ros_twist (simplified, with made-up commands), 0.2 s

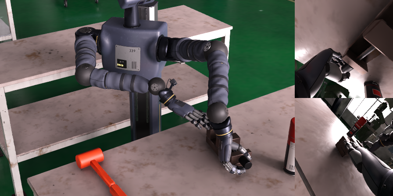R 386 370 38, 6 25 -97, 19 95 25, 30, tips 56 104 74, 27 144 97, 4 154 102, -18 145 98, -40 123 85. L 577 613 55, -20 81 -55, -43 44 79, 30, tips 15 -23 125, 21 -70 126, 4 -67 126, -12 -67 122, -28 -70 110. Camera 1953 729 1064, -83 -29 -48, -32 95 -2

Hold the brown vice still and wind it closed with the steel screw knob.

right_twist: {linear: {x: 0.002, y: -0.001, z: -0.001}, angular: {x: 0.00, y: 0.00, z: 0.00}}
right_gripper: {position: 0.027}
right_thumb: {thumb_x: 0.000, thumb_y: 0.000, thumb_z: 0.000}
right_index: {index_x: 0.000, index_y: 0.000, index_z: 0.000}
right_middle: {middle_x: 0.000, middle_y: 0.000, middle_z: 0.000}
right_ring: {ring_x: 0.000, ring_y: 0.000, ring_z: 0.000}
right_little: {little_x: 0.000, little_y: 0.000, little_z: 0.000}
left_twist: {linear: {x: -0.002, y: -0.003, z: 0.004}, angular: {x: 0.21, y: 0.15, z: -0.01}}
left_gripper: {position: 0.025}
left_thumb: {thumb_x: -0.002, thumb_y: -0.005, thumb_z: 0.000}
left_index: {index_x: 0.000, index_y: 0.024, index_z: 0.000}
left_middle: {middle_x: 0.000, middle_y: -0.019, middle_z: -0.003}
left_ring: {ring_x: 0.000, ring_y: -0.001, ring_z: 0.001}
left_little: {little_x: 0.004, little_y: -0.003, little_z: 0.001}
